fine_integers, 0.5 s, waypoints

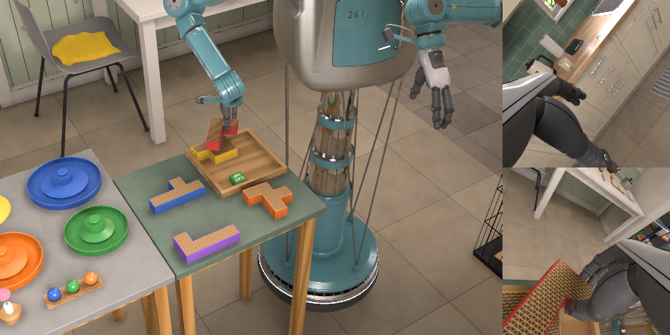R -13 -354 98, 1 -1 -100, -91 41 -1, 34, tips 17 21 126, 22 70 126, 4 71 126. L 472 -28 413, 0 0 -100, -100 0 0, 96, tips 15 12 123, 21 -106 124, 4 -106 125. Base. Camera 1440 -773 1237, -71 24 -66, 31 95 1
-1273,-35381,9770,-17065,26309,-189,3408,1721,2139,12565,2174,7037,12631,422,7058,12650,47198,-2756,41288,-22228,22193,8,9600,1521,1198,12310,2118,-10567,12423,409,-10621,12529,0,0,0

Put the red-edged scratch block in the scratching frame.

-2319,-30835,9170,-24337,19736,-48,1958,1781,3483,12339,2141,6323,12492,433,6529,12514,47198,-2658,41286,-22237,22201,-3,9600,1521,1198,12310,2118,-10567,12424,409,-10621,12529,1,-36,4
